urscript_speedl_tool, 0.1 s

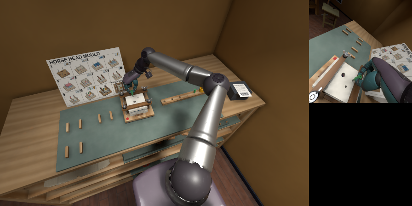R -133 611 574, 0 100 0, -96 0 -30, 0, tips 15 36 124, 16 59 126, 6 44 67, -10 41 59, -21 41 54. Base. Camera 751, 0 78 62, 100 0 0

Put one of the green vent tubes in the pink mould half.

speedl(in_tool([0.002, -0.005, 0.020, -0.07, 0.03, 0.00]), a=5)
rq_move(255)
set_thumb([0.000, 0.000, 0.000])
set_index([0.000, 0.000, 0.000])
set_middle([0.000, 0.000, 0.000])
set_ring([0.000, 0.000, 0.000])
set_little([0.000, 0.000, 0.000])
set_base([0.000, 0.000, 0.00])
